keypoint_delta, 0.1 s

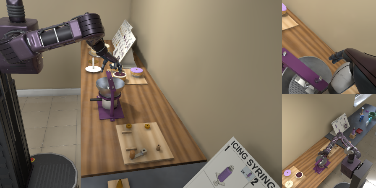R -121 470 1092, -1 100 -1, 97 1 24, 81, tips 13 -10 103, 20 90 104, 5 89 105, -8 33 58, -17 33 52. Base. Camera 707, 5 48 88, 99 -10 0

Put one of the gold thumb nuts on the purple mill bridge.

R500500500t500499501i500499500m500500500r500500498l500500498 B500500500
